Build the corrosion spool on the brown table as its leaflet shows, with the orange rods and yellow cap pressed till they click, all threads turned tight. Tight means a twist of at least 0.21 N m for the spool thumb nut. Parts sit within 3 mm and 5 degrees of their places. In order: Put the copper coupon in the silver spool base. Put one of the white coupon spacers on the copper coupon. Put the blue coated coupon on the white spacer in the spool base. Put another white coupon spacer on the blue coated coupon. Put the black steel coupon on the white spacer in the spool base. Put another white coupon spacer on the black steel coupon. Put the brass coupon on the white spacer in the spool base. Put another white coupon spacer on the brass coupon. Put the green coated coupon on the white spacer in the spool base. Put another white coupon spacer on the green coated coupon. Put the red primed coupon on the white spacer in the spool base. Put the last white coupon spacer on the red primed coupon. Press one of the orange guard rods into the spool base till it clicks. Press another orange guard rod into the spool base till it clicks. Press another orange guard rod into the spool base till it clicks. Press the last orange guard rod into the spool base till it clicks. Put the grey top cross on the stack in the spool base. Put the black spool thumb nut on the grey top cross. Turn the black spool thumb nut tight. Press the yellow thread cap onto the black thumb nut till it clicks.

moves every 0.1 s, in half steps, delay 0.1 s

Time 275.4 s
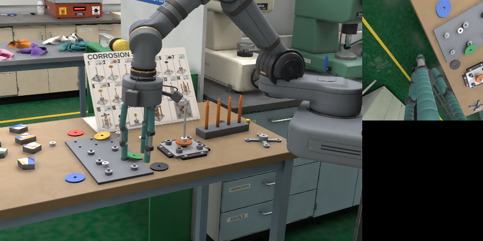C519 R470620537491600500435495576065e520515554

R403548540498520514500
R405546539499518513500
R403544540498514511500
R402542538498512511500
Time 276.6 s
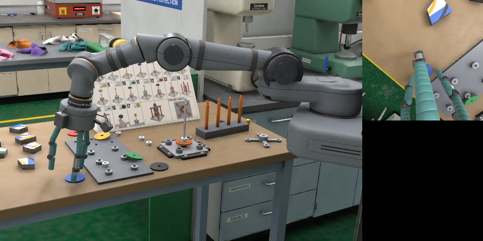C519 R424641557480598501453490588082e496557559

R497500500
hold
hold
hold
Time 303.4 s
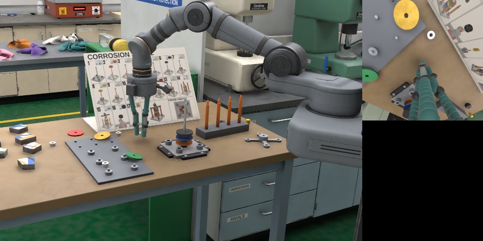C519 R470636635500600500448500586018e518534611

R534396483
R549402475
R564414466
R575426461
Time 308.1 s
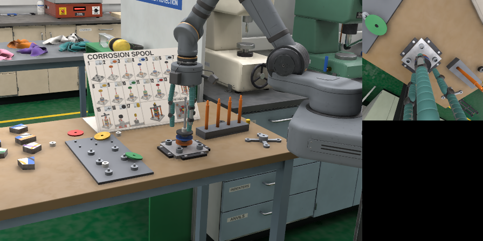C519 R503625617497600499464500593071e540507602

R450500509496538508500
R451500508497538507500
R450500509497538507500
R451500510497538507500
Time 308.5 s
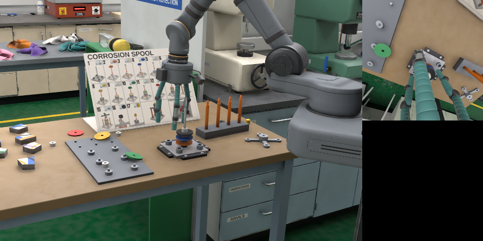C519 R494625619493600497487502599083e537509603

R451500510496538508500
R451500510496538508500
R450498509497538507500
R450500509497538507500
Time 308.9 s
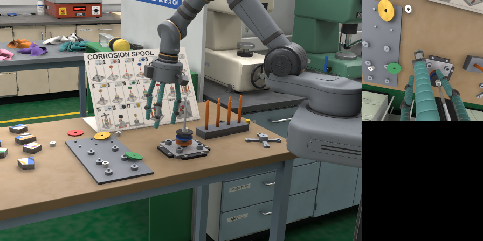C519 R482625621486599497520506598083e531513603

R449500512497538507500
R452500512497538507500
R451498510496538508500
R450498509496536508500
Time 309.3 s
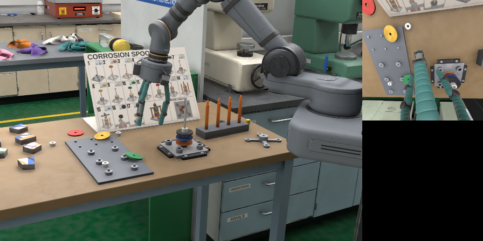C519 R473625623482598499543509590083e527516603

R451500510497536507500
R451500510499538508500
R451502510499538508500
R451504510497538507500
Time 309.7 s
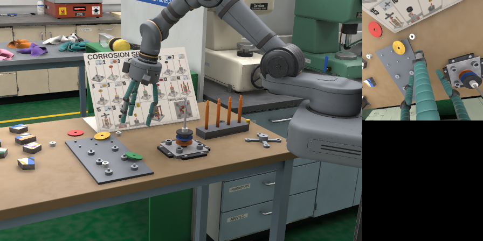C519 R461625626477597502568515571083e522521602

R451508510497538507500
R453510509497538507500
R455512510497538507500
R455516510497538507500
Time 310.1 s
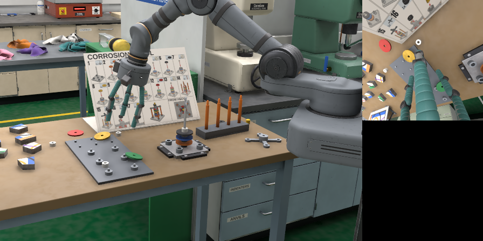C519 R452626628474596506583519552083e517526601

R457520511499538508500
R455522510499538508500
R455522510497538507500
R455522510497538507500
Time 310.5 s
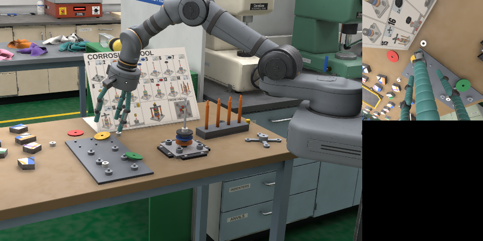C519 R443630630472595511594524526083e511534599

R458524510497536507500
R461522508499534508500
R466518507497530507500
R475512506499522506500
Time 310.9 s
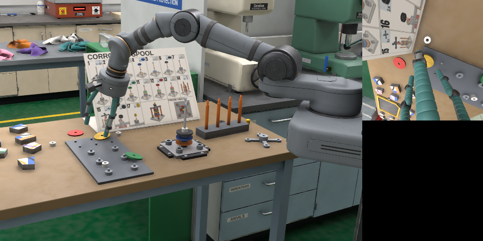C519 R434635632472595516596529499083e506545598

R483508504500512503500
R491504501501506502500
hold
hold
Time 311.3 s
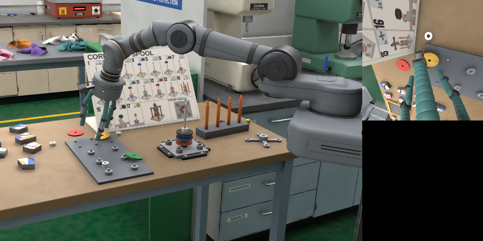C519 R430637633472594519594531487083e504552597

hold
hold
R500512500
R503520500
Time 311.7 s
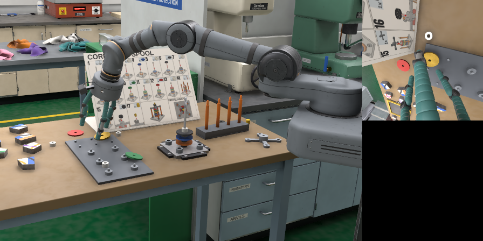C519 R430637633472594519594531487083e504552597

R503518500
hold
hold
R500502500500500500476
hold
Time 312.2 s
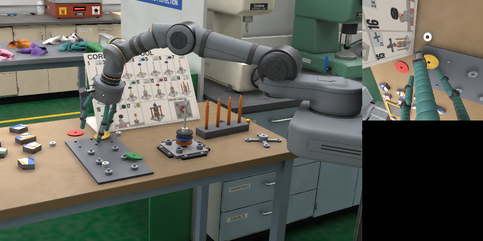C519 R431640633471594519594531487083e503553597

hold
hold
hold
hold
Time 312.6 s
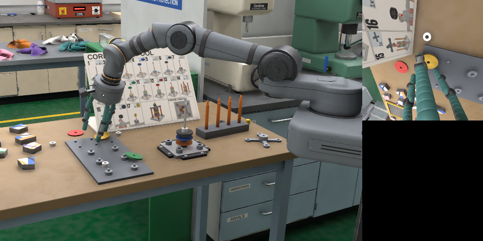C519 R431640633472594519594531487063e503553597

R504490499500494500500
R515470497498484501500
R534450496495476503500
R563442492494468502500
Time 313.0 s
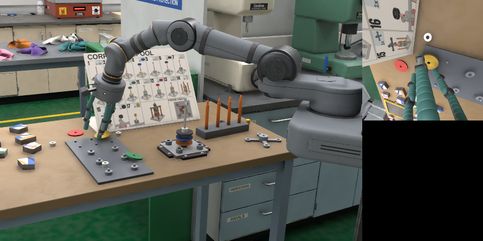C519 R433636632470594516595532494061e507543598

R581442489493464500500
R587442487491464501500
R587442487491464501500
R587444487490462500500
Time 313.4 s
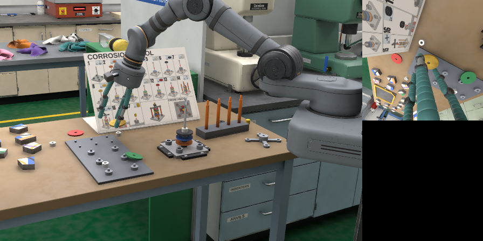C519 R449624630465594504593534517061e521522603

R586444486490462500500
R584444487490462500500
R586444486490462500500e571456528
R586444486491462501500e572462525
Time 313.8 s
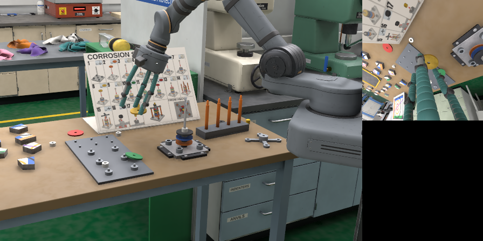C519 R468612627465593490584536540061e536511607

R587444487491462501500
R586444486490462500500
R578448486490464500500
R566456490493470500500
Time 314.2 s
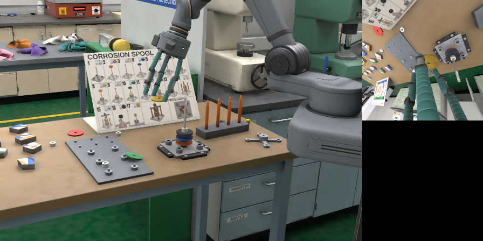C519 R486600624469592476570539559061e551504610

R549468492494478499500
R528482495494486499500
R510492497
hold
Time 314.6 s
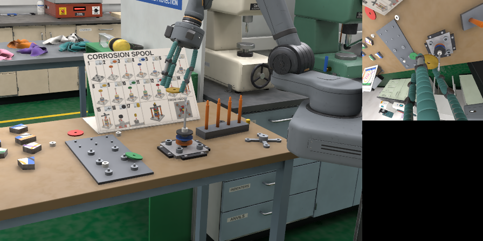C519 R495595623472591469561542567061e555502611

R502498499
hold
hold
hold
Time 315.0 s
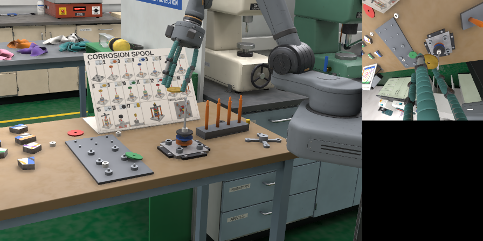C519 R495594623472591468561542567061e555502611

hold
hold
R518500480
R536502462
R540502457
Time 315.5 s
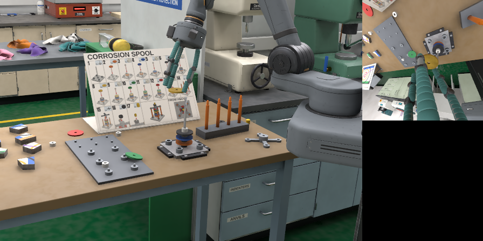C519 R498595620472591468561542567061e556502610

R533502464
R521504478
R509506489
R502506496
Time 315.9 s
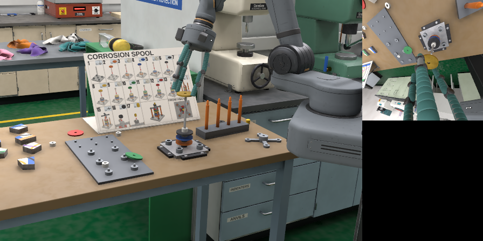C519 R504596613472591469561542567061e562498604

R502506499
R501506502
R501506502
R500508500
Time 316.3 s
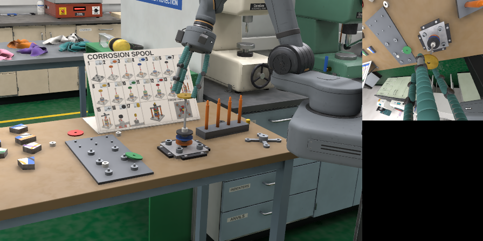C519 R504597613472591468561542567061e562498604

R502514499
R500528500
R500542500
R500562500
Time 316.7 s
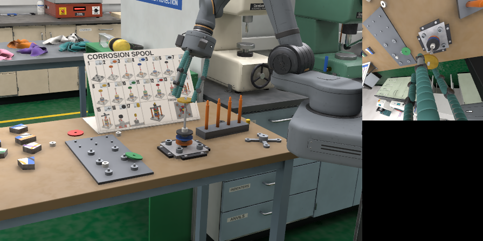C519 R504602613472591468561542567061e560499605

R500576500
R501578502502500499500
R501570502
R501552502
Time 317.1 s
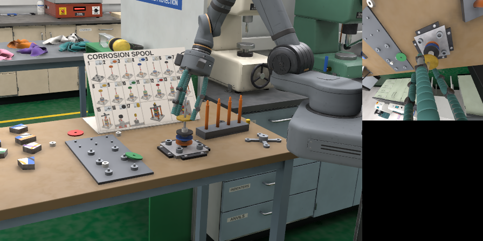C519 R504617613473591468561542567061e552504612

R503532500
R501514502
R500504500
hold
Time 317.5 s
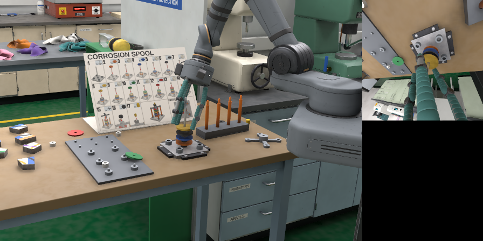C519 R504624613473591468561542567061e548508615

hold
R500498500500500500513
hold
R500496500
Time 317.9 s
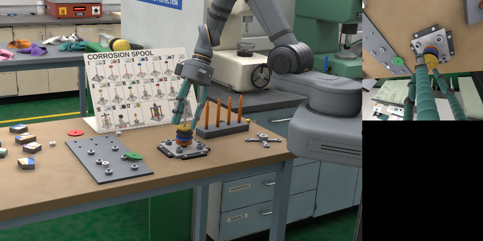C519 R504623613473591469561542567066e548507615

R500492500
R500474500
R500448500
R500420500500498500500
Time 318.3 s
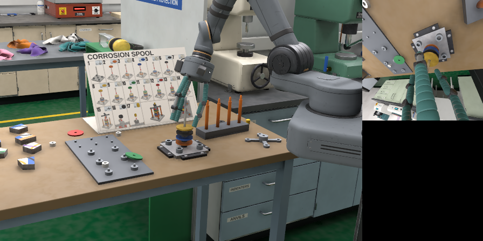C519 R504619613473591469561542567074e550506614

R498404501503496500500
R491400504507490500500
R483408507512480499500
R477436512513474498500
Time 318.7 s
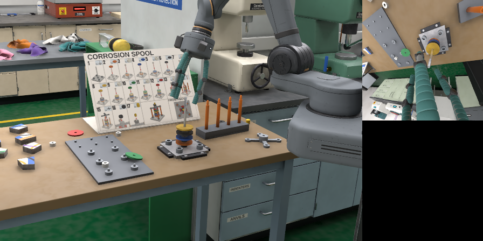C519 R503599614474592471557539572074e559499605

R473468514516470498500
R472492515519468499500
R472502515520466500500
R473506514520468500500
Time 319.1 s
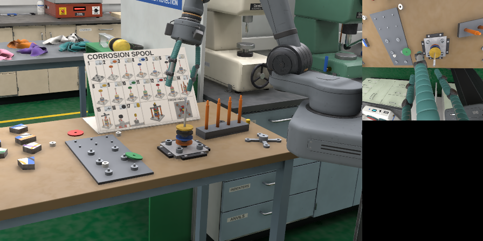C519 R497593617481596479540528587074e557499602

R474508516521468502500
R474508516521468502500
R473506517520470500500
R473506517520470500500
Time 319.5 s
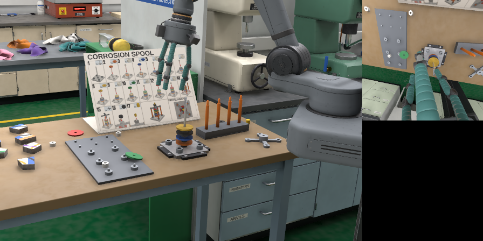C519 R492594621484598489518514597074e551501601

R473508517520468500500
R470514519520468500500
R462522522521470502500
R447540528520474500500
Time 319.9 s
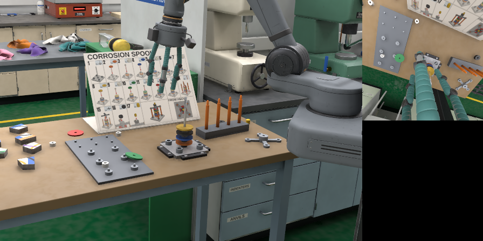C519 R485597625486599500494500600074e546503600

R437558535517478500500
R432572539511484502500
R434576538507492503500
R437578535
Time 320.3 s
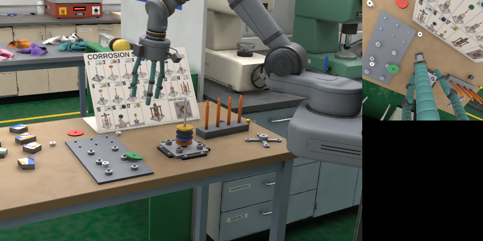C519 R472609632486599507479490597074e533511603

R436580534501500502500
R434582535
R437580535
R442572532
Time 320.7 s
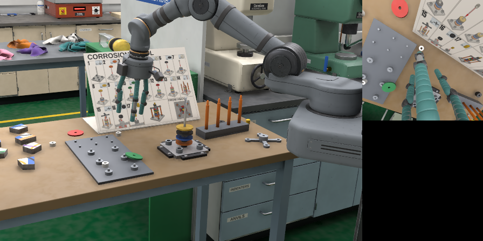C519 R457629641486599508479489597074e516535610

R450562526
R464544521
R476526515
R489510508
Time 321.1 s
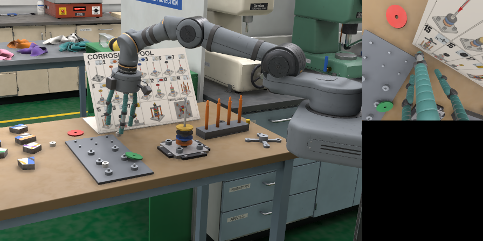C519 R449638644486599508479489597074e511551612

hold
hold
R498500501
hold
R500500500500500500460
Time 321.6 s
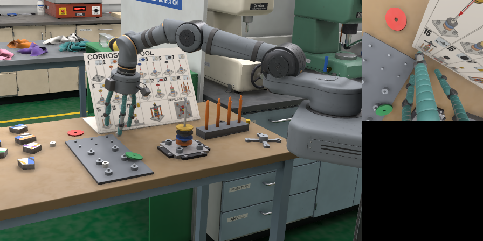C519 R448639645485599508479489597074e510554612

R500498500500500500460
R500500500500500500460
R500510500
R498522501
R498526501
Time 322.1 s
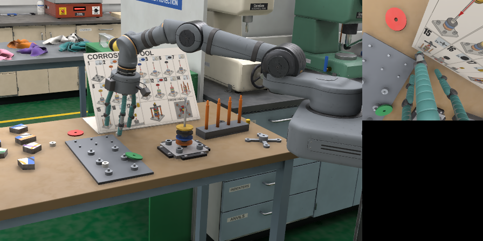C519 R448640645485599508479489597073e510555612

R500524500500500500460
R501512502501500502467
hold
R500502503
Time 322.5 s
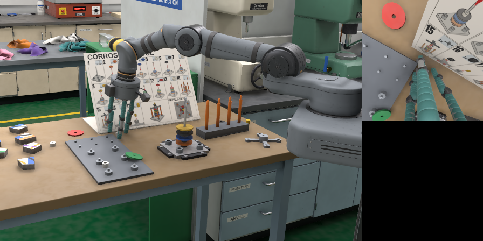C519 R449644645485598508479488597042e510556613

hold
hold
hold
R500500500500500500481
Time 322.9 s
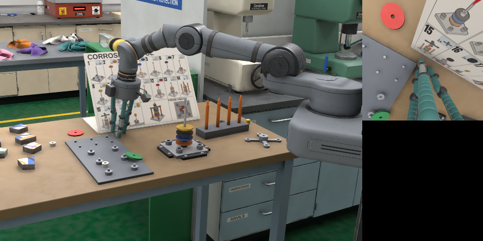C519 R448644645485598509479488597030e510556613

hold
R500500500
hold
hold
